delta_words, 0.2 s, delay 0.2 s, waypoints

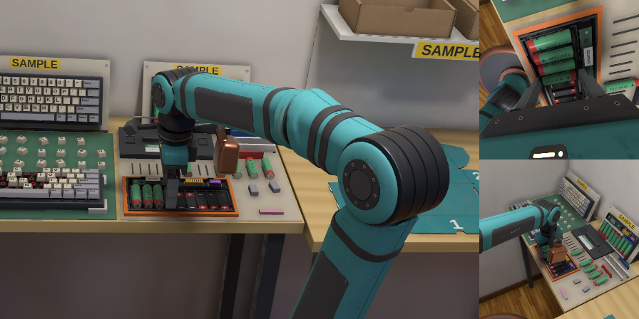R -34 890 1345, 0 100 0, -15 0 99, 74. Camera 917, 6 51 86, 99 -12 0

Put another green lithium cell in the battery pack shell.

R up 5 tipaway 0 close 4
